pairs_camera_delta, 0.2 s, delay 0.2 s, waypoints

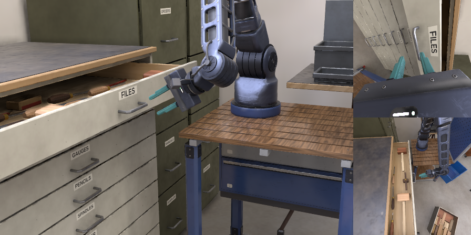R -55 -39 1328, -75 40 52, -47 -88 0, 40. Camera 1328, -2 -96 -27

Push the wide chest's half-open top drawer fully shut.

position x=-5 y=+7 z=+3 rotation rx=+0.4 ry=-1.0 rz=+0.0
